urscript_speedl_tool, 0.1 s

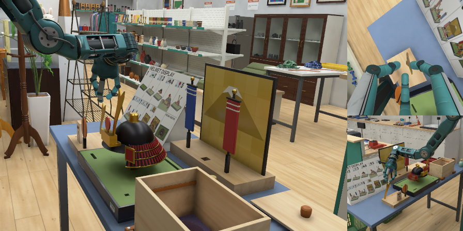R -246 263 1209, -18 93 32, 82 32 -47, 25, tips 0 -21 153, 18 11 153, -18 10 152. Base. Camera 1208, 1 26 97, 100 -5 0

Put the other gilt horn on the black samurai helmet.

speedl(in_tool([-0.012, 0.023, 0.071, 0.07, 0.08, -0.01]), a=5)
rq_move(211)
set_thumb([0.000, 0.000, 0.000])
set_index([0.000, 0.000, 0.000])
set_middle([0.000, 0.000, 0.000])
set_base([0.000, 0.000, 0.00])
